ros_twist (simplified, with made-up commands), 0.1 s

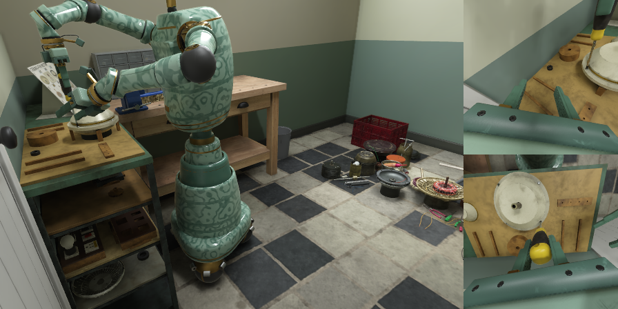R 515 10 1068, -1 1 -100, -23 97 1, 32. L 524 192 994, 71 -53 -47, -71 -58 -41, 56. Base. Camera 487 1223 1237, -42 -80 -42, -87 49 -5

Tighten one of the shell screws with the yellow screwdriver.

right_twist: {linear: {x: 0.001, y: -0.002, z: 0.004}, angular: {x: -0.01, y: 0.00, z: -2.02}}
right_gripper: {position: 0.000}
left_twist: {linear: {x: 0.000, y: 0.000, z: 0.000}, angular: {x: 0.00, y: 0.00, z: 0.00}}
left_gripper: {position: 0.056}
cmd_vel: {linear: {x: 0.000, y: 0.000}, angular: {z: 0.00}}
